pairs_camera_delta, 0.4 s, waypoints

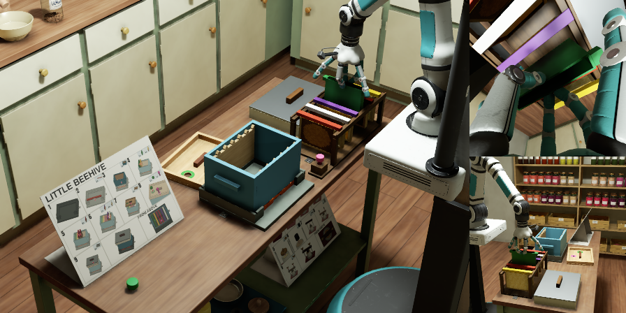R 374 -250 2561, -1 81 59, 60 -47 65, 21, tips 0 -18 145, 99 -32 140, 9 16 144, -9 16 145, -100 -32 140. Base. Camera 1488, 0 -81 -58

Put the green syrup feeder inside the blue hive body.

position x=-20 y=-53 z=-63 rotation rx=+0.3 ry=-0.2 rz=+0.0 grip=-15 thumb thumb_x=+0 thumb_y=+21 thumb_z=-13 index index_x=-10 index_y=+3 index_z=+6 middle middle_x=-5 middle_y=-16 middle_z=-9 ring ring_x=+5 ring_y=-16 ring_z=-9 little little_x=+4 little_y=+1 little_z=+2 | base forward=+0 left=+1 turn_left=+0.0
